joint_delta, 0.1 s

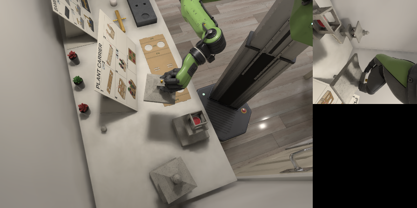R joints -11 60 137 -76 3, 449 -411 314, 29 -77 -56, 95 32 5, 15, tips 16 26 124, 17 67 125, 6 45 62, -10 43 56. Torso joints 862. Base. Camera 770 -312 931, -35 -13 -93, -41 91 3

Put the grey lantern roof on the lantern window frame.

R524374527524355485t500520494i502479493m500500500r500500500 B500500500
